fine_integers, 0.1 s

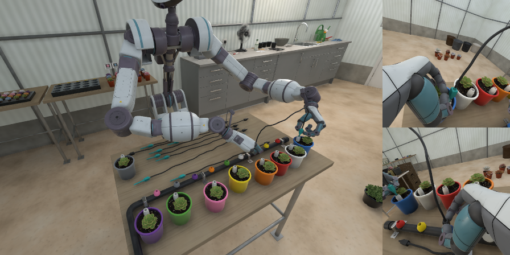R 679 170 56, -1 73 -68, 100 1 -1, 0, tips 25 42 134, 28 70 135, 9 55 79. L 759 397 109, 0 -73 -68, -100 0 0, 0, tips 26 -47 129, 29 -67 131, 9 -54 81. Base. Camera 1145 -427 637, -75 37 -54, 46 89 -3
67892,16971,5599,-17314,-17364,-7422,23,2532,4196,13354,2753,7023,13548,864,5494,7919,75930,39725,10930,17342,-17420,7573,0,2570,-4712,12893,2903,-6734,13143,868,-5418,8133,0,0,0

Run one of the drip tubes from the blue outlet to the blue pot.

67941,17044,5483,-17307,-17358,-7404,0,2782,6866,11782,3214,4559,11874,865,5496,7909,75928,39724,12230,17341,-17412,7564,1863,2370,-3112,13293,2653,-8599,13588,868,-5418,8933,3,6,0
